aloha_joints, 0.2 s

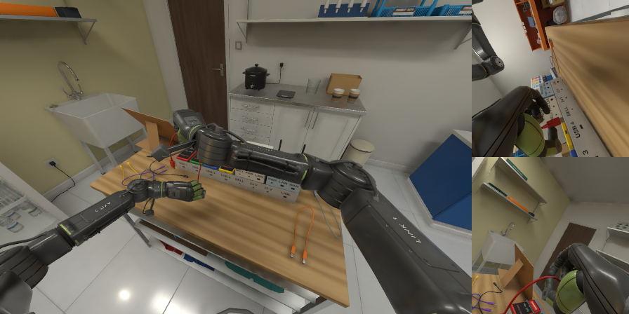R joints 81 3 -75 96 12 -56 75, 529 218 374, 51 51 -69, 62 34 71, 0, tips 18 38 106, 19 51 107, 7 45 63, -10 43 56, -22 42 51. L joints 35 54 -49 86 -41 46 19, 534 187 109, 79 -48 -38, 50 86 -7, 14, tips 17 -27 106, 18 -67 108, 6 -44 74, -10 -40 66, -21 -39 60. Torso joints 468. Base. Head 4 39. Camera 109 9 628, 77 5 -63, 7 -100 0
[0.609, 0.935, -0.861, 1.500, -0.724, 0.801, 0.331, 0.14, 0.017, -0.027, 0.106, 0.018, -0.067, 0.108, 0.006, -0.044, 0.074, -0.010, -0.040, 0.066, -0.021, -0.039, 0.060, 1.415, 0.049, -1.312, 1.669, 0.208, -0.983, 1.304, 0.00, 0.018, 0.038, 0.106, 0.019, 0.051, 0.107, 0.007, 0.045, 0.063, -0.010, 0.043, 0.056, -0.022, 0.042, 0.051, 0.468, 0.000, 0.000, 0.000, 0.067, 0.680]

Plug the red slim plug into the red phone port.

[0.623, 0.920, -0.865, 1.479, -0.729, 0.808, 0.334, 0.14, 0.017, -0.026, 0.107, 0.018, -0.067, 0.108, 0.006, -0.044, 0.074, -0.010, -0.041, 0.065, -0.022, -0.039, 0.059, 1.415, 0.050, -1.312, 1.668, 0.208, -0.982, 1.304, 0.00, 0.019, 0.047, 0.101, 0.021, 0.043, 0.103, 0.007, 0.045, 0.063, -0.010, 0.044, 0.056, -0.021, 0.041, 0.051, 0.468, 0.000, 0.000, 0.000, 0.067, 0.680]
